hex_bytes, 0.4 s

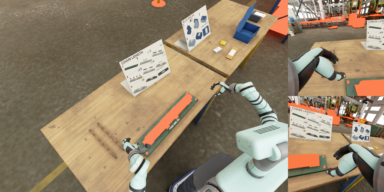R 470 872 668, -52 85 -4, -16 -6 99, 41, tips 13 12 105, 17 65 105, 4 66 106. L -57 867 318, 26 76 59, 92 0 -40, 41, tips 12 -12 105, 18 -66 106, 4 -66 106. Base. Camera 1916, 0 81 59, 100 0 0

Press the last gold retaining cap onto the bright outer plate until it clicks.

59A85F61A72497CA287D88008008008008008008008008008038038018008008007BF800800800800800800800800800800800800
